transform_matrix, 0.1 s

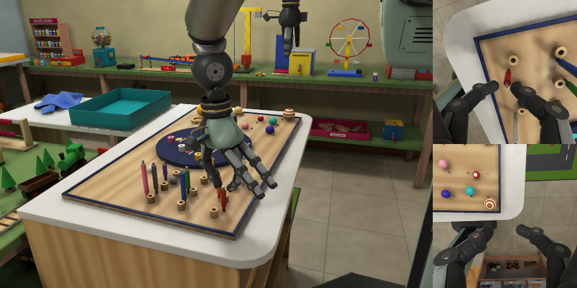R 408 -362 251, 0 0 -100, 9 -100 0, 31, tips 0 -25 145, 23 102 129, 0 23 146, -23 102 129. L 393 321 82, -8 3 -100, 96 -28 -9, 15, tips 0 17 145, 23 -103 129, 0 -16 147, -23 -103 129. Base. Camera 162 891 435, 36 -84 -40, -92 -38 -3
right matrix: 0.996 0.089 0.001 0.408 0.089 -0.996 0.001 -0.362 0.002 -0.001 -1.000 0.251; gripper: 0.031; thumb: 0.000 -0.025 0.145; index: 0.023 0.102 0.129; middle: 0.000 0.023 0.146; ring: -0.023 0.102 0.129
left matrix: 0.280 0.956 -0.082 0.393 0.960 -0.279 0.028 0.321 0.004 -0.087 -0.996 0.082; gripper: 0.015; thumb: 0.000 0.017 0.145; index: 0.023 -0.103 0.129; middle: 0.000 -0.016 0.147; ring: -0.023 -0.103 0.129
base: 0.000 0.000 0.000

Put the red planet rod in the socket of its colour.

right matrix: 0.996 0.089 0.002 0.409 0.089 -0.996 0.002 -0.362 0.002 -0.002 -1.000 0.251; thumb: 0.000 -0.025 0.144
left matrix: 0.280 0.957 -0.082 0.394 0.960 -0.279 0.026 0.321 0.002 -0.086 -0.996 0.076; index: 0.023 -0.103 0.128; ring: -0.023 -0.103 0.128
